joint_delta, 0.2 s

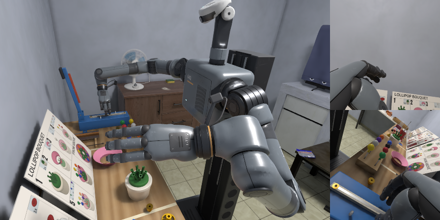R joints 27 80 -33 76 121 -86 -94, 475 -483 877, -4 -1 -100, 2 100 -1, 27, tips 16 25 124, 25 69 125, 6 69 125, -13 40 67. L joints -12 37 46 126 -90 65 -154, 442 318 1175, 44 -73 -52, -89 -30 -33, 96, tips 17 13 122, 29 -106 123, 6 -107 125, -18 -107 121. Torso joints 651. Base. Camera 506 667 1415, -31 -85 -42, -95 32 5

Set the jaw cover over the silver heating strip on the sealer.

R508513508526499503524499t500500500i500500500m500500500r500500500 L500500500499500500499500
